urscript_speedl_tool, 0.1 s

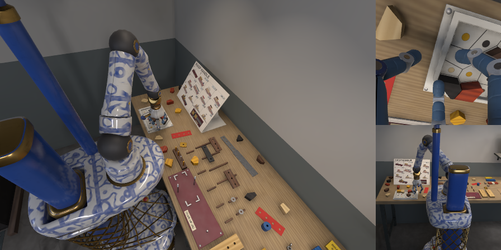R -155 791 727, 0 100 1, -19 -1 98, 51, tips 0 -34 147, 29 17 147, -29 17 147. Base. Camera 842, 3 74 68, 100 -4 0

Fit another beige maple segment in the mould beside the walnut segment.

speedl(in_tool([-0.023, -0.192, 0.002, 0.00, 0.04, 1.23]), a=5)
rq_move(163)
set_thumb([0.000, 0.000, 0.000])
set_index([0.000, 0.000, 0.000])
set_middle([0.000, 0.000, 0.000])
set_base([0.000, 0.000, 0.00])
